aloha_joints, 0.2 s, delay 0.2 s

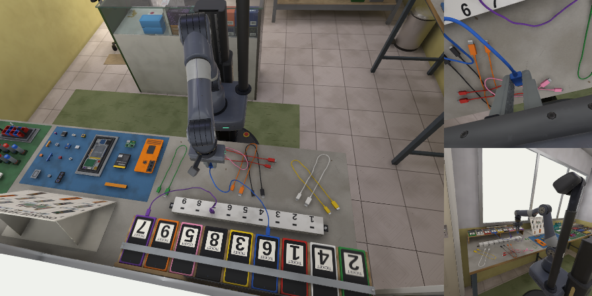R joints -12 31 71 0 85 11, 509 95 172, -11 -2 -99, 1 -100 2, 15. Torso joints 463. Base. Camera 895 249 908, -52 -14 -84, -14 99 -8
[-0.205, 0.533, 1.232, 0.002, 1.486, 0.195, 0.13, 0.463, 0.000, 0.000, 0.000]

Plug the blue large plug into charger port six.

[-0.308, 0.380, 1.438, -0.156, 1.009, 0.372, 0.00, 0.463, 0.000, 0.000, 0.000]
